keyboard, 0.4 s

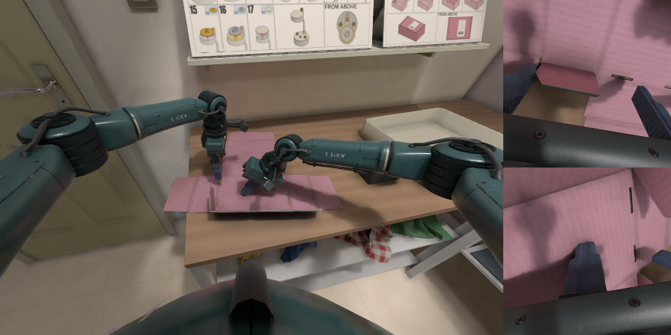R -21 455 378, -56 83 0, -83 -56 -1, 0. L -106 422 475, -1 100 0, 1 0 -100, 110. Base. Head 0 43. Camera 471, 0 68 73, 100 0 0

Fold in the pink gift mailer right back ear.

L> r25 s25 k5
